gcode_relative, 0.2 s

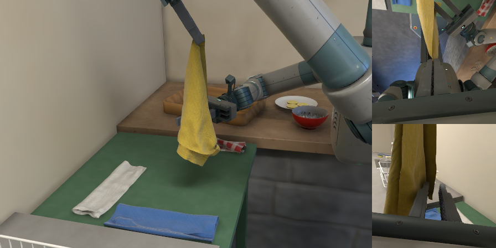R 555 78 256, 54 84 -4, 84 -54 0, 22. L 498 90 506, -49 -13 -86, 26 -97 0, 2. Base. Camera 241 1066 694, 27 -88 -39, -96 -28 -4

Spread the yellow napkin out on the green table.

T1 G91 G1 X1.1 Y-0.4 Z-10.2
T2 G91 G1 X0.0 Y0.0 Z0.0 A0.0 B0.0 C0.0 S0.0
